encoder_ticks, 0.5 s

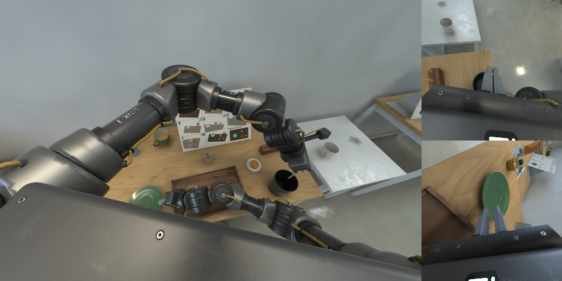R joints 24 -1 -79 98 -38 -38 -56, 213 242 919, -10 80 -59, -7 59 80, 12. L joints 86 -11 -95 92 -41 -13 -83, 399 -275 1114, 2 -70 -71, -100 -2 0, 1. Torso joints 881. Base. Head 11 54. Camera 122 15 1566, 57 11 -81, 20 -98 0
2323,2036,1152,3165,1621,1620,1416,12,3025,1919,965,3089,1579,1900,1106,1,881,0,0,2048,2178,2667

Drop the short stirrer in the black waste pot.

2323,2037,1152,3165,1621,1620,1416,13,2962,1916,916,3051,1632,1883,1040,0,881,0,0,2048,2177,2667
